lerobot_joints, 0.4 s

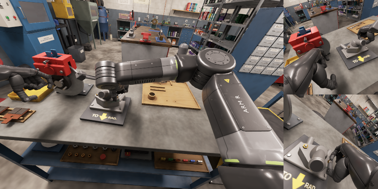R joints 124 27 -106 101 67 -90 105, 584 -126 90, 6 -3 -100, 85 -52 7, 2, tips 17 34 107, 19 57 109, 7 45 64, -10 43 56, -22 41 52. L joints 84 29 -32 78 79 -92 12, 613 142 159, -21 -35 -91, -85 53 -1, 32, tips 16 -15 108, 16 -79 109, 6 -44 74, -10 -40 66, -22 -39 60. Torso joints 151. Base. Head -26 28. Camera 186 -39 438, 68 -39 -62, -42 -90 9
{"right_j1.pos": 123.6, "right_j2.pos": 26.8, "right_j3.pos": -106.0, "right_j4.pos": 101.2, "right_j5.pos": 67.4, "right_j6.pos": -90.3, "right_j7.pos": 104.8, "right_grip.pos": 2, "right_thumb_x.pos": 17.2, "right_thumb_y.pos": 33.8, "right_thumb_z.pos": 107.1, "right_index_x.pos": 18.7, "right_index_y.pos": 56.7, "right_index_z.pos": 108.9, "right_middle_x.pos": 6.5, "right_middle_y.pos": 44.6, "right_middle_z.pos": 63.7, "right_ring_x.pos": -10.0, "right_ring_y.pos": 43.1, "right_ring_z.pos": 56.5, "right_little_x.pos": -21.7, "right_little_y.pos": 41.3, "right_little_z.pos": 51.5, "left_j1.pos": 84.4, "left_j2.pos": 29.1, "left_j3.pos": -32.4, "left_j4.pos": 77.9, "left_j5.pos": 78.6, "left_j6.pos": -91.6, "left_j7.pos": 12.4, "left_grip.pos": 33, "left_thumb_x.pos": 15.7, "left_thumb_y.pos": -14.8, "left_thumb_z.pos": 108.1, "left_index_x.pos": 15.6, "left_index_y.pos": -79.0, "left_index_z.pos": 108.7, "left_middle_x.pos": 6.2, "left_middle_y.pos": -43.8, "left_middle_z.pos": 74.1, "left_ring_x.pos": -9.8, "left_ring_y.pos": -39.9, "left_ring_z.pos": 66.2, "left_little_x.pos": -21.7, "left_little_y.pos": -38.7, "left_little_z.pos": 59.9, "t1.pos": 150.8, "forward.pos": 0.0, "left.pos": 0.0, "turn_left.pos": 0.0, "pan.pos": -25.7, "tilt.pos": 27.5}

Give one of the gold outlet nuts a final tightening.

{"right_j1.pos": 123.3, "right_j2.pos": 25.3, "right_j3.pos": -106.1, "right_j4.pos": 99.8, "right_j5.pos": 68.2, "right_j6.pos": -92.7, "right_j7.pos": 107.3, "right_grip.pos": 0, "right_thumb_x.pos": 20.5, "right_thumb_y.pos": 55.5, "right_thumb_z.pos": 92.0, "right_index_x.pos": 23.4, "right_index_y.pos": 34.7, "right_index_z.pos": 92.8, "right_middle_x.pos": 6.5, "right_middle_y.pos": 44.6, "right_middle_z.pos": 63.6, "right_ring_x.pos": -10.1, "right_ring_y.pos": 43.1, "right_ring_z.pos": 56.5, "right_little_x.pos": -21.4, "right_little_y.pos": 41.3, "right_little_z.pos": 51.6, "left_j1.pos": 84.4, "left_j2.pos": 29.1, "left_j3.pos": -32.4, "left_j4.pos": 77.9, "left_j5.pos": 78.6, "left_j6.pos": -91.6, "left_j7.pos": 12.4, "left_grip.pos": 33, "left_thumb_x.pos": 15.6, "left_thumb_y.pos": -14.6, "left_thumb_z.pos": 108.1, "left_index_x.pos": 15.4, "left_index_y.pos": -79.1, "left_index_z.pos": 108.7, "left_middle_x.pos": 6.2, "left_middle_y.pos": -43.8, "left_middle_z.pos": 74.1, "left_ring_x.pos": -9.8, "left_ring_y.pos": -39.9, "left_ring_z.pos": 66.1, "left_little_x.pos": -21.6, "left_little_y.pos": -38.6, "left_little_z.pos": 60.0, "t1.pos": 150.7, "forward.pos": 0.0, "left.pos": 0.0, "turn_left.pos": 0.0, "pan.pos": -25.7, "tilt.pos": 27.6}
